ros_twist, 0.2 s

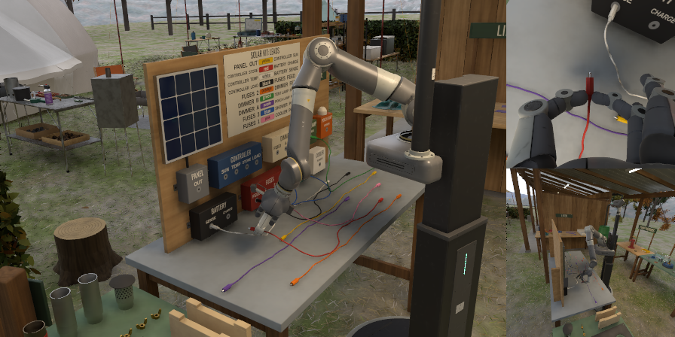R 329 503 83, 41 28 -87, 63 -78 4, 6, tips 0 -17 158, 30 95 176, 0 12 160, -30 95 176. Base. Camera -923 1364 851, 78 -53 -33, -57 -82 -4

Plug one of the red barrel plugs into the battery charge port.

twist: {linear: {x: 0.210, y: -0.096, z: -0.023}, angular: {x: 0.06, y: 0.03, z: -0.67}}
gripper: {position: 0.000}
thumb: {thumb_x: 0.000, thumb_y: 0.000, thumb_z: 0.000}
index: {index_x: 0.000, index_y: 0.000, index_z: 0.000}
middle: {middle_x: 0.000, middle_y: 0.000, middle_z: 0.000}
ring: {ring_x: 0.000, ring_y: 0.000, ring_z: 0.000}
cmd_vel: {linear: {x: 0.000, y: 0.000}, angular: {z: 0.00}}
